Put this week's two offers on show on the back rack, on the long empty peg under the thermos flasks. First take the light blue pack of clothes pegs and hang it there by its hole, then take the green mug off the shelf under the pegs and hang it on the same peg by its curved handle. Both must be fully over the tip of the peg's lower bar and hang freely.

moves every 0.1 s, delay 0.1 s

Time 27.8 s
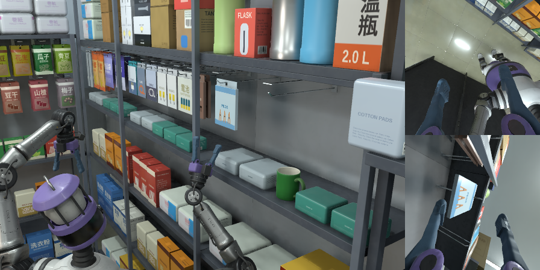C516 R511607610528413540425454453100e539715555 L368643620500600500598500478100e331626560

R511493509505506514500
R508495507504505511500
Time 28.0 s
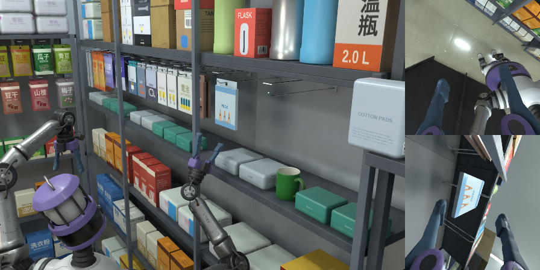C516 R514605612540415535428448455100e534715561 L368643619500600500598500478100e331626560

R505497504502503507500
hold
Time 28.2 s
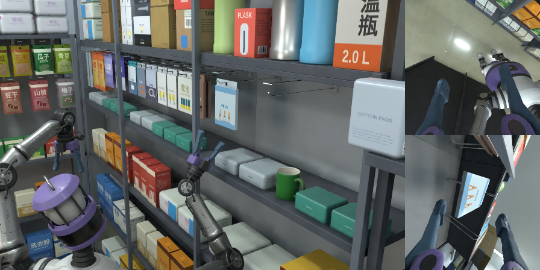C516 R515604613547417532430444456100e529713566 L368643620500600500598500478100e331626560

R501500500
hold
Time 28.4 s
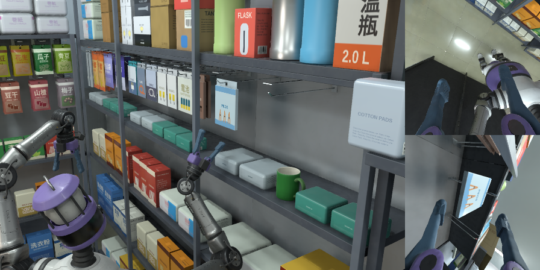C516 R516604613548418531431443456100e528713567 L368643619500600500598500478100e331626560

hold
R506495506500501500487
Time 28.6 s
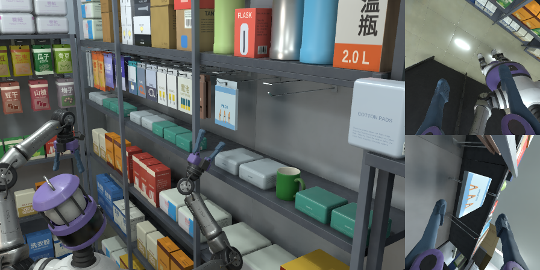C516 R516604613548418531431443456100e528713567 L368643619500600500598500478100e331626560

R514489511500501500470
R520483515
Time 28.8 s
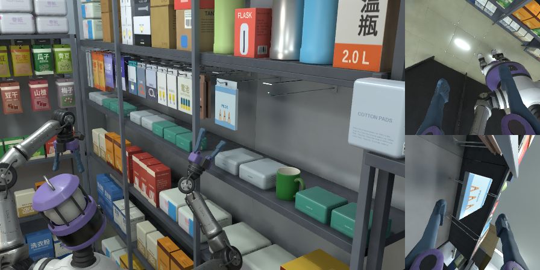C516 R518602615548418531431443456100e527712567 L368643619500600500598500478100e331626560

R523479516500500500460
R520476514e500478502
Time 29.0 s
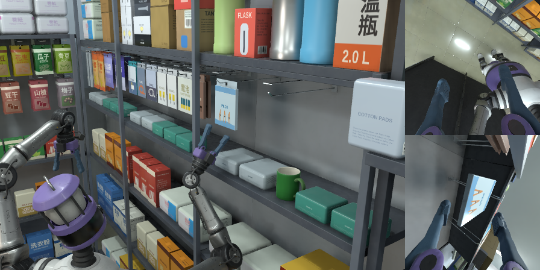C516 R522598619549418530431443456073e527710568 L368643619500600500598500478100e331626560

R514475510500499500489e499479502
R499480499e497482502
